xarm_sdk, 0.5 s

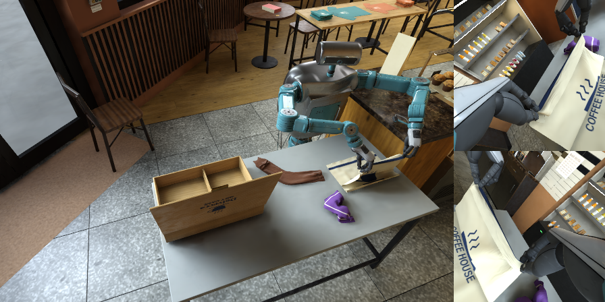R 610 -88 170, 8 4 -100, 90 42 9, 0, tips 13 37 125, 23 49 125, 5 53 126. L 611 176 170, 8 -4 -100, -90 42 -9, 0, tips 14 -39 125, 24 -48 125, 5 -50 126. Base. Camera 1227 -977 1162, -67 22 -70, 33 95 -2
right.set_servo_cartesian([610.3, -88.1, 169.7, 175.1, -0.1, 114.9])
right.set_gripper_position(0)
right.move_thumb(13.1, 36.8, 125.4)
right.move_index(23.3, 49.2, 125.4)
right.move_middle(5.2, 53.4, 126.2)
left.set_servo_cartesian([610.6, 176.0, 169.7, -175.1, -0.1, -115.0])
left.set_gripper_position(0)
left.move_thumb(14.3, -38.6, 125.1)
left.move_index(23.5, -48.2, 125.0)
left.move_middle(4.7, -49.7, 125.6)
base.move(0.0, 0.0, 0.0)

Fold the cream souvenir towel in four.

right.set_servo_cartesian([671.6, -88.2, 171.5, 171.7, -0.2, 115.0])
right.move_thumb(17.0, 62.5, 115.5)
right.move_index(19.7, 36.4, 119.5)
right.move_middle(4.7, 44.1, 122.0)
left.set_servo_cartesian([672.1, 177.3, 172.7, -171.7, -0.1, -115.2])
left.set_gripper_position(4)
left.move_thumb(17.3, -61.1, 116.5)
left.move_index(19.1, -34.3, 119.0)
left.move_middle(5.0, -42.8, 122.0)
base.move(-0.1, -0.1, 0.0)
